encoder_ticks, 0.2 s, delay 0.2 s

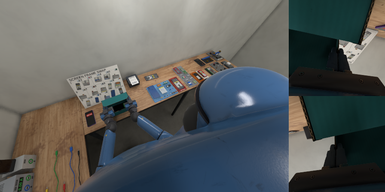R joints -21 -10 95 -72 -29 79, 565 -139 109, 97 -12 -22, 14 99 4, 7. L joints -27 -5 90 -71 -26 77, 581 65 109, 98 -3 -22, 2 100 -4, 7. Torso joints 725. Base. Camera 91 -35 835, 48 -28 -83, -50 -87 0
1806,1938,3126,1224,1715,2947,7,1742,1989,3077,1245,1750,2921,7,725,0,0,2048

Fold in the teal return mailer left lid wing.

1799,1938,3075,1028,1720,3148,5,1734,1990,3026,1022,1757,3146,19,725,0,0,2048
